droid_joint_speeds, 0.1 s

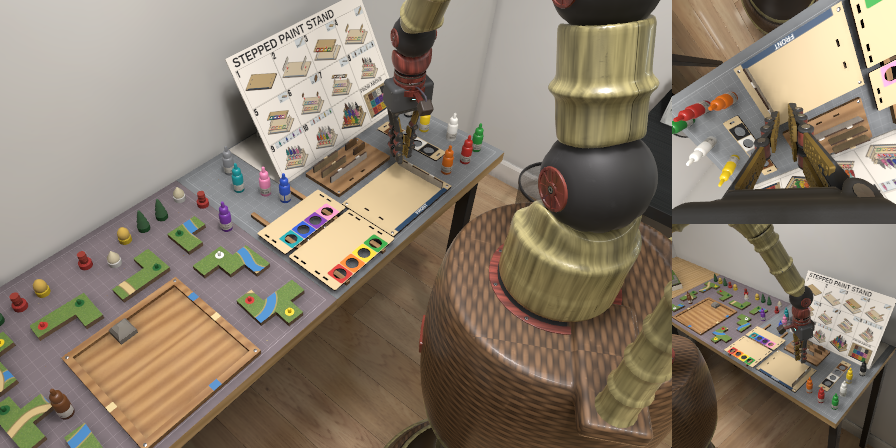R joints 61 23 43 87 0 27 -3, 294 -467 880, 0 0 -100, 84 55 0, 14. Torso joints 317. Base. Camera 229 581 1722, 14 -68 -72, -98 -20 0

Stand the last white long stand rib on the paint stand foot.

[-0.27, 0.16, -0.09, -0.18, -0.08, 0.14, 1.67, 0.89, 0.000, 0.000, 0.000, 0.00]
